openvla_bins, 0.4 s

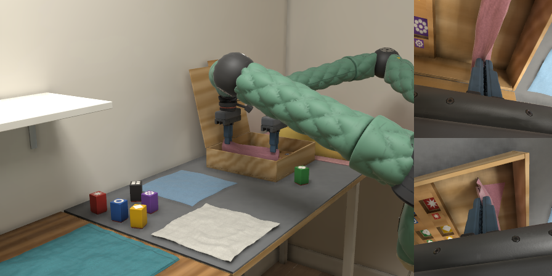R 241 38 1710, 1 97 25, -61 20 -77, 2. L 82 10 1828, 2 97 25, -61 21 -77, 2. Base. Camera 564, -1 -97 -25

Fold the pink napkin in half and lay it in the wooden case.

143 145 151 128 128 128 12 142 146 152 128 128 129 0 128 128 128
